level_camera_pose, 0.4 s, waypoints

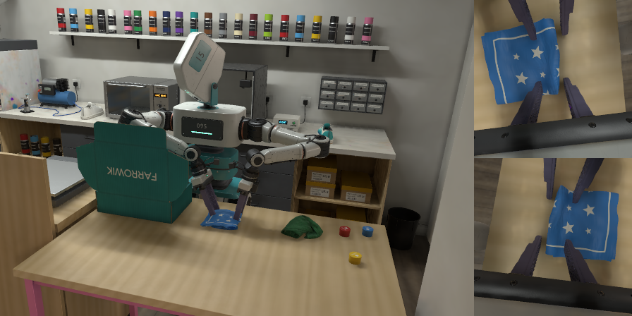R -69 727 1475, 37 91 -15, -26 -6 -97, 47. L 33 728 1441, -22 98 0, 26 6 96, 43. Base. Camera 747, 1 32 95, 100 -4 0
R483682619537591485474494403047 L508682610478598500526506596043 B500500500

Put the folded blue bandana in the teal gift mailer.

R483683618 L508683610478598499526506596043
